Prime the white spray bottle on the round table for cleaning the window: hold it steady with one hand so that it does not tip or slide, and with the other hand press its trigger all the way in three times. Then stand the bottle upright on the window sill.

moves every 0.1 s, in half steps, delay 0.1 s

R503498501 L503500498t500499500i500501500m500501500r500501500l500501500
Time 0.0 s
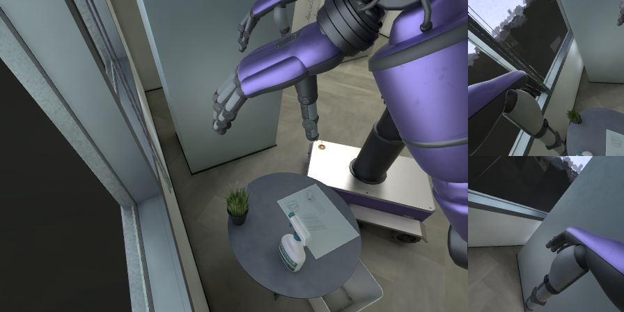C549 R528610497500600500405500533168t526482716i537682718m507683719r478684713l451681680e597538601 L517590355500600500595500468168t526518716i537318718m507317719r478316713l451319680e613601285

L504504495500502500500t500491501i500509501m500509500r500509500l500507504e499484488
L505516489501506502500t500493502i500505501m500504500r500507500l500505503e520482479
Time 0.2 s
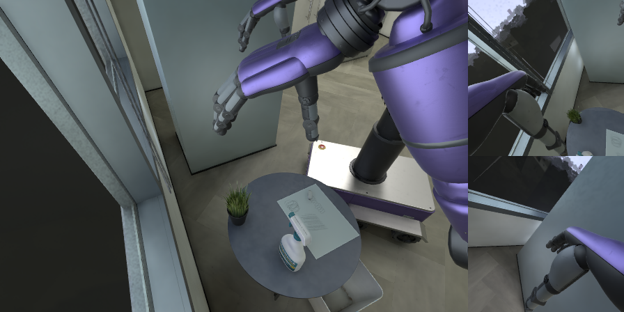C549 R528610497500600500405500533168t526482716i537682718m507683719r478684713l451681680e597538602 L517591354500600500595500468168t526517716i537319719m507318719r478317713l451320681e614601285

L508534480502514503500t500482504i500510502m500508500r500508500l500505503e538504489
L510552472502520506500t500497500i500503500r500503500l500501500
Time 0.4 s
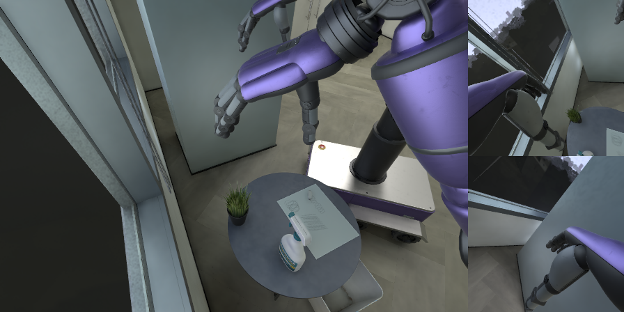C549 R528610497500600500405500533168t526482716i537682718m507683719r478684713l451681680e597538602 L517593353500600500593500464161t526511718i537324719m507323719r478323713l451325683e617600284

L518568466503524508500t500489501i500506501m500504500l500501501
L531578463503528508500t500506498i500498499
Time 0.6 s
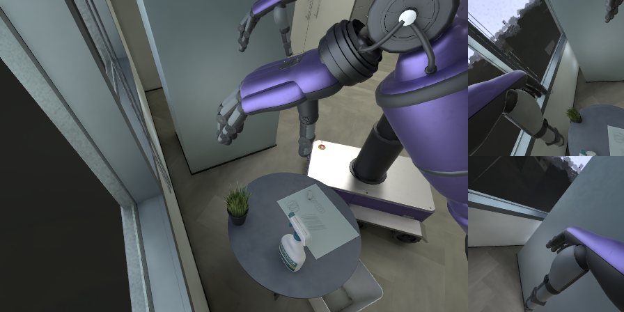C549 R528610497500600500405500533168t526482716i537682718m507683719r478684713l451681680e597538602 L518600350497600501590503456150t527504719i537329720m507327719r478326713l452328685e624606285

L546578465502530511500
L559574470503530512500
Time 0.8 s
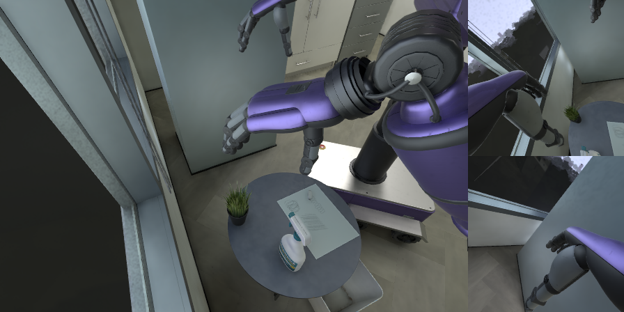C549 R528610497500600500405500533168t526482716i537682718m507683719r478684713l451681680e597538602 L522608346492600503583508446150t526504719i537329720m507327719r478326713l451327684e634615290

L571570477503530515500
L581566485500528514500
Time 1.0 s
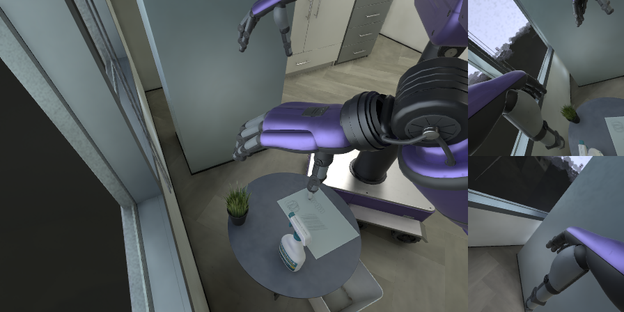C549 R528610497500600500405500533168t526482716i537682718m507683719r478684713l451681680e597538602 L528616343486599506575515436155t526508718i537327719m507327719r478326713l451326684e647624296

L585562491500526514500
L588560495500522514500
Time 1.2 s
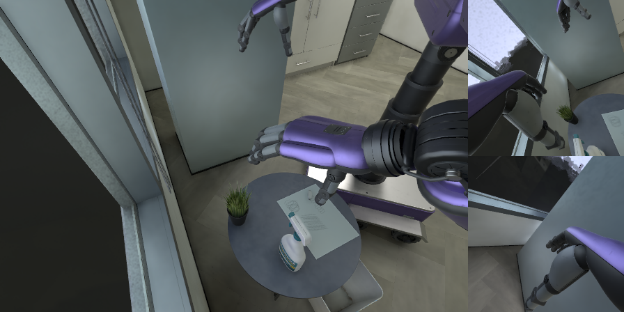C549 R528610497500600500405500533168t526482716i537682718m507683719r478684713l451681680e597538602 L536623341478597509566522428155t526508718i537327719m507327719r478326713l451326684e662631304

L587560497497520514500e592528566
L585560501496518515500e586520572
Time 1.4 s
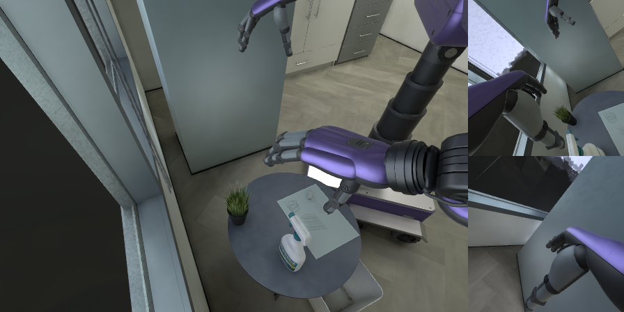C549 R528610497500600500405500533168t526482716i537682718m507683719r478684713l451681680e597538602 L545630341470595511558527424155t526508718i537327719m507327719r478326713l451326684e676635314

L582558503496514515500e582514573
L577562504493512514500e579508575
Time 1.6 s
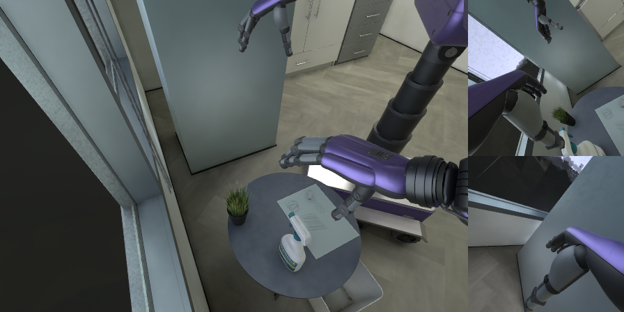C549 R528610497500600500405500533168t526482716i537682718m507683719r478684713l451681680e597538602 L554636341462592512551531420155t526508718i537327719m507327719r478326713l451326684e689639325

L573564504491510516500e574502576
L565568507489508517500e592476559
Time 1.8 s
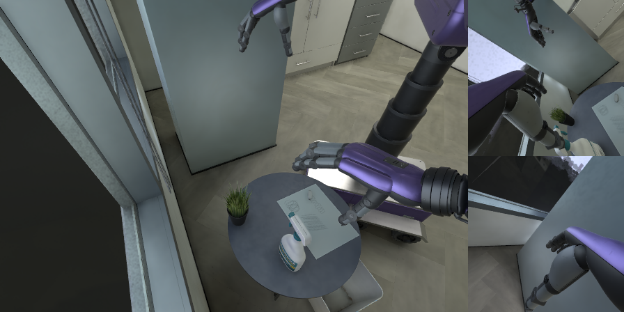C549 R528610497500600500405500533168t526482716i537682718m507683719r478684713l451681680e597538602 L562642341454588510545533417155t526508718i537327719m507327719r478326713l451326684e702640337

L560574508485506517500e611448537
L555580504482504519500e615430529
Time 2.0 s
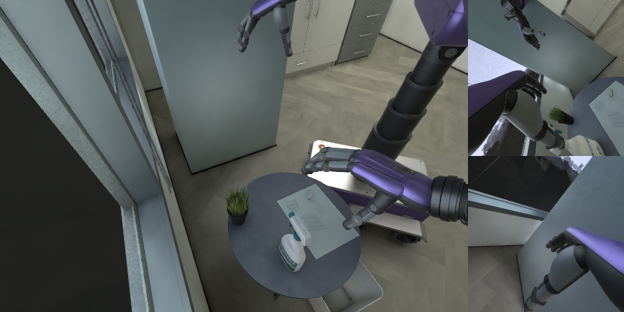C549 R528610497500600500405500533168t526482716i537682718m507683719r478684713l451681680e597538602 L568650341447584507540533414155t526508718i537327719m507327719r478326713l451326684e714637347

L550586503481500522500e606426530
L540590502479498523500e588432528
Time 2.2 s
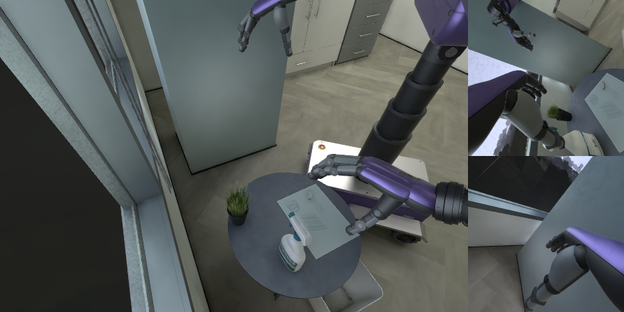C549 R528610497500600500405500533168t526482716i537682718m507683719r478684713l451681680e597538602 L573658341440580501537529412155t526509718i537327719m507327719r478326713l451326684e728629353

L528592503477498523500e567442518
L517590501474496522500e545454511
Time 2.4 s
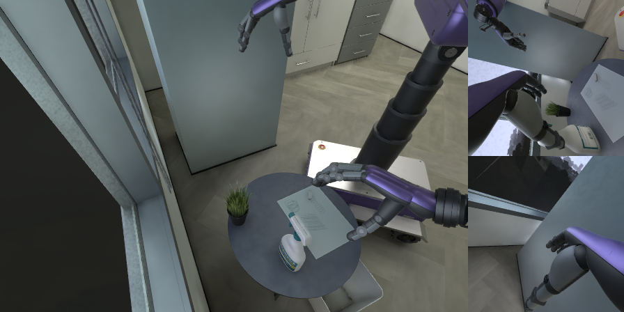C549 R528610497500600500405500533168t526482716i537682718m507683719r478684713l451681680e597538602 L576668341432573493536525410155t527509718i537327719m507327719r478326713l451326684e740621358

L512588499474494519500e527472511
L504586499475494517500e510490508
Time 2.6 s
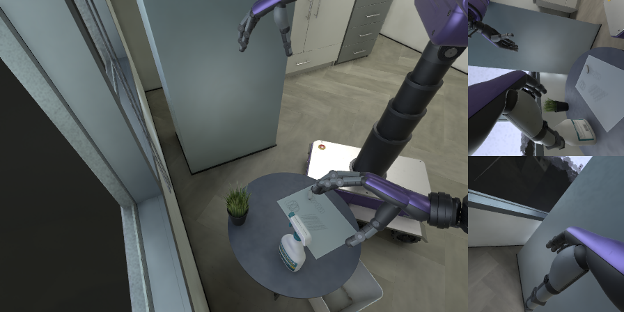C549 R528610497500600500405500533168t526482716i537682718m507683719r478684713l451681680e597538602 L577678339427566484537518409155t527509718i537327719m507327719r478326713l451326684e746615362

L496584501474494515500e498502501
L490578499476494514500e492508491
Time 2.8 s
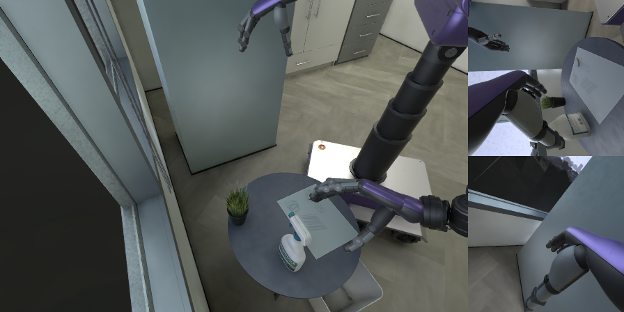C549 R528610497500600500405500533168t526482716i537682718m507683719r478684713l451681680e597538602 L577684338424560477538513408155t526509718i537327719m507327719r478326713l451326684e749613366

L490572499479496512500e486514486
L493556500484498508500e483516482
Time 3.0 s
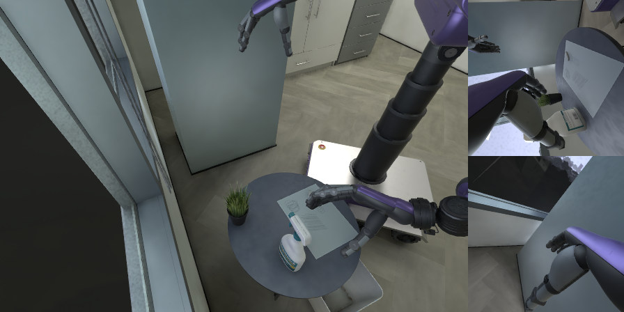C549 R528610497500600500405500533168t526482716i537682718m507683719r478684713l451681680e597538602 L575694337420551467541505409155t527509718i537327719m507327719r478326713l451326684e749613368

L496540501491498504500e485514481
L498522501496498501500e489508476
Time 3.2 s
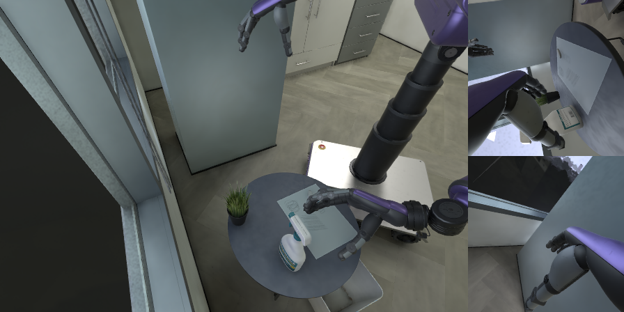C549 R528610497500600500405500533168t526482716i537682718m507683719r478684713l451681680e597538602 L574700336419545463542501409155t527509718i537327719m507327719r478326713l451326684e748615370

Le493504471
hold
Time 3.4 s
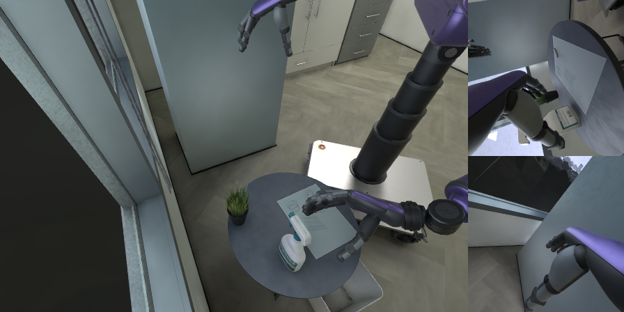C549 R528610497500600500405500533168t526482716i537682718m507683719r478684713l451681680e597538602 L574701336419544461543500410155t527509718i537327719m507327719r478326713l451326684e747616371

hold
hold
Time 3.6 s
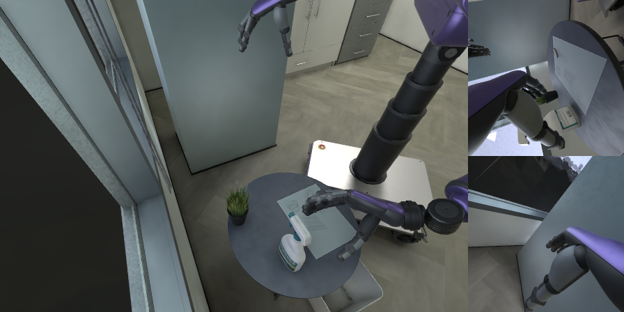C549 R528610497500600500405500533168t526482716i537682718m507683719r478684713l451681680e597538602 L574701336419545462543500410155t527509718i537327719m507327719r478326713l451326684e747615370

hold
hold
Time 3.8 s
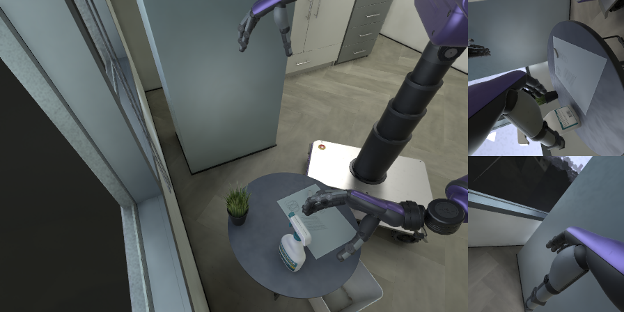C549 R528610497500600500405500533168t526482716i537682718m507683719r478684713l451681680e597538602 L574701337419545462542500409155t527509718i537327719m507327719r478326713l451326684e747615369

L503502501
hold
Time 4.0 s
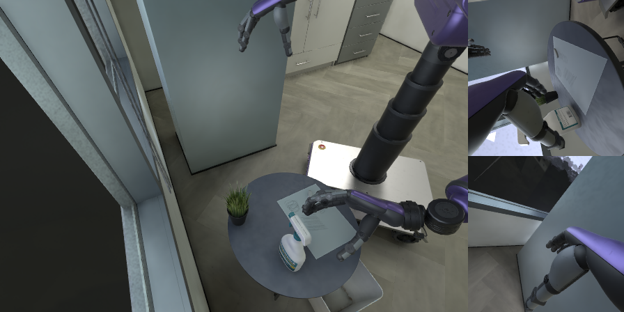C549 R528610497500600500405500533168t526482716i537682718m507683719r478684713l451681680e597538602 L574701337419545462542500409155t527509718i537327719m507327719r478326713l451326684e747615369

hold
Li500501500m500501500r500501500l500495498
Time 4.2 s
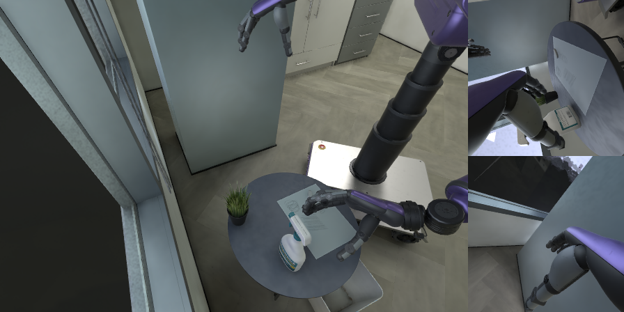C549 R528610497500600500405500533168t526482716i537682718m507683719r478684713l451681680e597538602 L574702337419545462542500409155t527509718i537327719m507327719r478326713l451326684e747615369

L495504496t500491500i500509500m500509500r500509500l500501501e488506467
L484508491t500488500i500512500m500512500r500512500l500506503e483506446
